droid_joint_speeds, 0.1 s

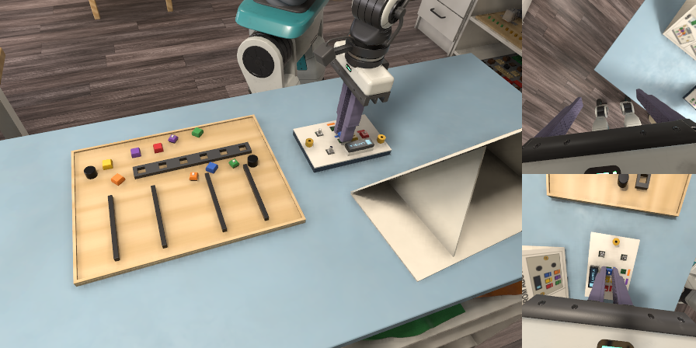R joints 110 -2 129 121 92 47 24, 278 -457 43, 0 0 -100, -68 73 0, 14. L joints 99 12 -87 88 99 -95 77, 441 0 234, 0 0 -100, 0 -100 0, 128. Torso joints 389. Base. Camera 342 -1037 552, -25 60 -76, 91 41 3

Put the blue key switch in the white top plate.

[-0.06, 0.03, 0.03, -0.04, 0.05, -0.02, -0.03, 0.94, 0.00, 0.00, 0.00, 0.00, 0.00, 0.00, 0.00, 0.00, 0.000, 0.000, 0.000, 0.00]
